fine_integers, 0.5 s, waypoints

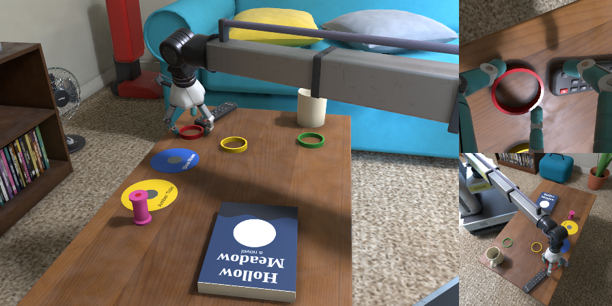R 362 -879 23, -18 -28 -94, -98 9 17, 78, tips 0 -47 146, 39 23 147, -41 26 146. Camera 784 65 497, -43 -76 -49, -86 51 -3
36239,-87925,2265,19219,-20466,1116,7815,0,-4748,14624,3942,2274,14681,-4085,2565,14618

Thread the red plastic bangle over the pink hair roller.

36046,-88055,2352,19138,-20357,1075,5486,0,-4139,14627,3258,1811,14612,-3517,2055,14615
